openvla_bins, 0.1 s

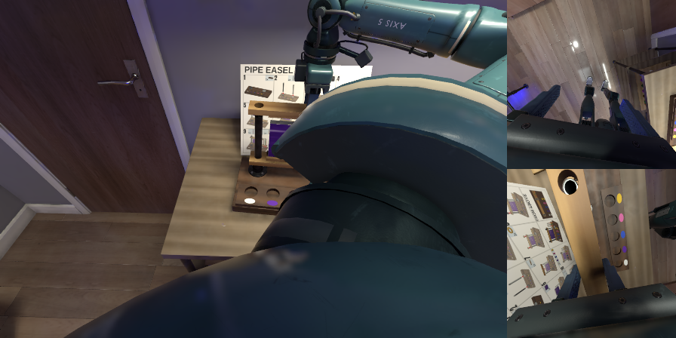R 134 -144 551, 0 67 74, -11 74 -66, 39. L -388 188 160, 0 67 75, 56 -62 55, 110. Base. Head -56 48. Camera 582, 0 -67 -74

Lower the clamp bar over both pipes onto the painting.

128 129 129 128 128 128 3 128 128 128 128 128 128 255 128 128 128 128 128
